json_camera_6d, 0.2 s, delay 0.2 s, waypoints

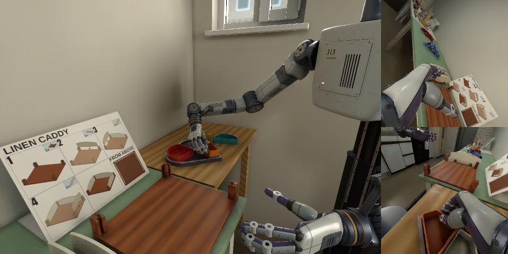R 74 114 1003, 45 89 7, -39 27 -88, 0, tips 16 41 124, 19 55 126, 4 52 125, -12 48 121, -28 50 109. L 138 164 415, -78 -20 59, 62 -35 70, 96, tips 15 12 123, 21 -106 124, 4 -106 125, -13 -107 122, -28 -104 102. Base. Camera 494, -2 -94 -33
{"right": {"position": [0.074, 0.114, 1.003], "rotation": [0.804, -0.366, -0.469, -0.391, 0.269, -0.880], "gripper": 0.000, "thumb": [0.016, 0.041, 0.124], "index": [0.019, 0.055, 0.126], "middle": [0.004, 0.052, 0.125], "ring": [-0.012, 0.048, 0.121], "little": [-0.028, 0.050, 0.109]}, "left": {"position": [0.138, 0.164, 0.415], "rotation": [-0.067, -0.914, -0.400, 0.621, -0.352, 0.700], "gripper": 0.096, "thumb": [0.015, 0.012, 0.123], "index": [0.021, -0.106, 0.124], "middle": [0.004, -0.106, 0.125], "ring": [-0.013, -0.107, 0.122], "little": [-0.028, -0.104, 0.102]}, "base": [0.000, 0.000, 0.000]}

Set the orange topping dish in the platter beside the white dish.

{"right": {"position": [0.076, 0.123, 1.008], "rotation": [0.804, -0.365, -0.470, -0.391, 0.270, -0.880], "gripper": 0.000, "thumb": [0.019, 0.076, 0.104], "index": [0.019, 0.034, 0.115], "middle": [0.005, 0.042, 0.119], "ring": [-0.011, 0.045, 0.119], "little": [-0.028, 0.051, 0.109]}, "left": {"position": [0.138, 0.164, 0.415], "rotation": [-0.067, -0.914, -0.400, 0.622, -0.352, 0.700], "gripper": 0.096, "thumb": [0.015, 0.012, 0.123], "index": [0.021, -0.106, 0.124], "middle": [0.004, -0.106, 0.125], "ring": [-0.013, -0.107, 0.122], "little": [-0.028, -0.104, 0.102]}, "base": [0.000, 0.000, 0.000]}
